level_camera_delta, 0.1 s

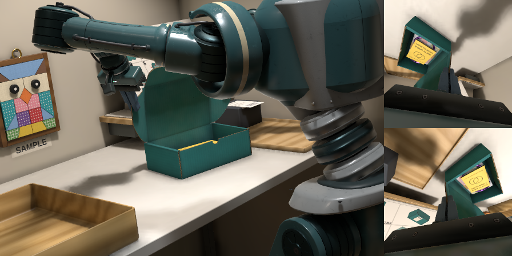R 62 309 1786, -50 87 -1, 14 7 -99, 2. L -191 299 1595, 17 86 48, -89 -7 44, 2. Base. Camera 1273, -3 23 97, 99 12 0

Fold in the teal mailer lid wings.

R499502491499520501498 L509503498500481498498 B500500500
